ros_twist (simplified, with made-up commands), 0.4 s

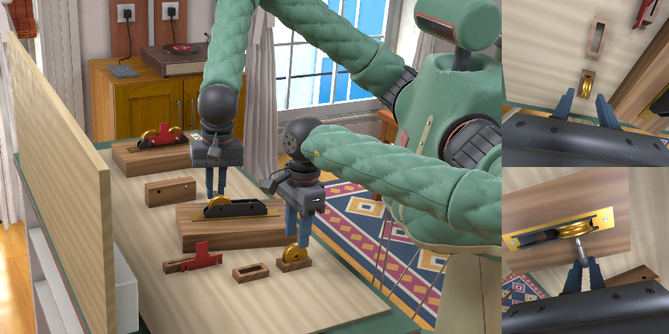R 669 135 81, 0 -2 -100, 100 3 0, 14. L 532 339 80, 0 0 -100, 28 -96 0, 41. Camera 857 1442 740, -18 -89 -41, -98 18 5

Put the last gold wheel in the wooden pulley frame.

right_twist: {linear: {x: -0.002, y: 0.010, z: -0.001}, angular: {x: 0.01, y: 0.00, z: -0.01}}
right_gripper: {position: 0.001}
left_twist: {linear: {x: 0.000, y: 0.001, z: -0.022}, angular: {x: 0.00, y: 0.00, z: 0.00}}
left_gripper: {position: 0.041}
